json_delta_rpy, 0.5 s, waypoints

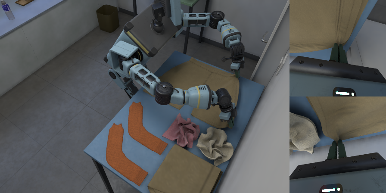R 765 -200 855, 47 0 -88, 0 100 0, 6. L 659 210 842, 30 0 -95, 1 100 0, 3. Base. Camera 766 -1032 1962, -37 51 -77, 83 56 -3

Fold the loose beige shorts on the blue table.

{"right": {"position": {"x": -6.5, "y": -0.5, "z": 13.1}, "rotation": {"roll": -0.1, "pitch": 1.1, "yaw": 0.0}, "grip": 0.07}, "left": {"position": {"x": -5.2, "y": 1.1, "z": 9.8}, "rotation": {"roll": 0.5, "pitch": 0.6, "yaw": 0.0}, "grip": 0.01}, "base": {"forward": 0.1, "left": 0.0, "turn_left": 0.0}}
